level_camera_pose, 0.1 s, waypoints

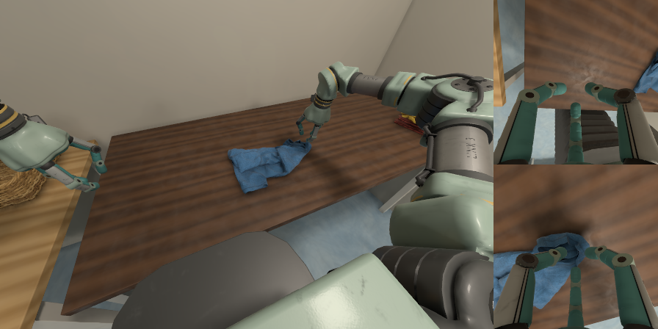R 261 408 586, -2 98 17, 84 11 -53, 33, tips 0 -25 147, 21 13 146, -21 12 147. L -365 296 250, 16 98 14, 38 -20 90, 34, tips 0 25 147, 21 -13 147, -21 -13 147. Base. Head -22 45. Camera 1286, 0 71 71, 100 0 0
R565602396498598517584511447033t500500500i500500500m500500500 L409574313516598514538480590034t500500500i500500500m500500500 B500500500 E500500

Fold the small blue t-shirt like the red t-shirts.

R563599396496599517590511457034i501500500 L409574313517598514538480590033 B500501500 E503498
